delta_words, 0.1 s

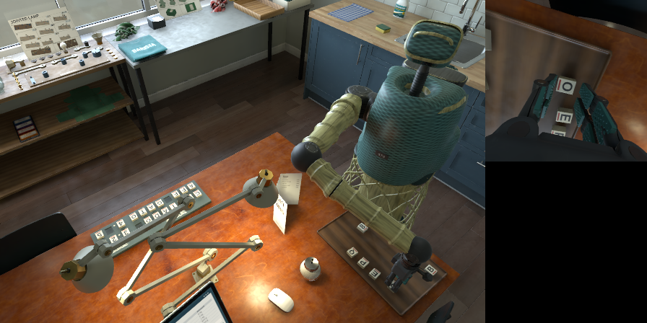R 544 1242 584, 0 100 1, -83 0 -56, 43. Base. Camera 1301, -2 71 71, 100 3 0

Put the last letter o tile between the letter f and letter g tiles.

R down 5 ccw 2 B500500500
